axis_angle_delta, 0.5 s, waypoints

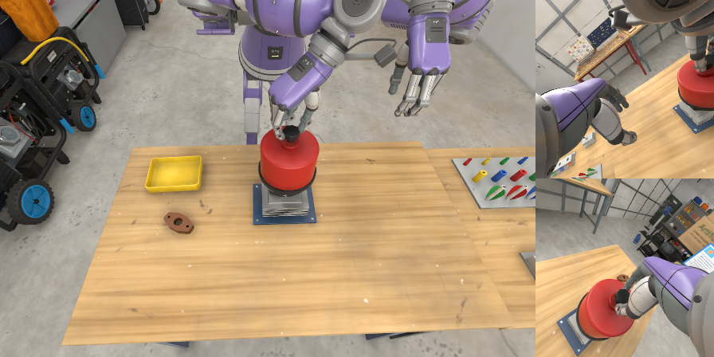R 571 4 278, 0 0 -100, 42 -91 0, 15, tips 15 26 124, 15 69 125, 6 44 71, -10 40 63. L 529 212 317, 0 0 -100, -100 0 0, 50, tips 15 -14 124, 24 -79 125, 6 -79 125, -10 -40 66. Base. Camera 939 -57 631, -59 2 -81, 3 100 1

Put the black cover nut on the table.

right position: 0.1 -0.1 0.1; rotation: 0.00 0.00 1.00 44.5; gripper: 0.0; thumb: 0.1 1.5 -0.4; index: 0.2 -1.7 -0.5; middle: 0.0 0.0 -0.5; ring: 0.0 0.1 -0.5
left position: 0.0 0.0 0.0; thumb: 0.0 0.0 0.0; index: 0.0 0.0 0.0; middle: 0.0 0.0 0.0; ring: 0.0 0.0 0.0
base: 0.0 0.0 0.0
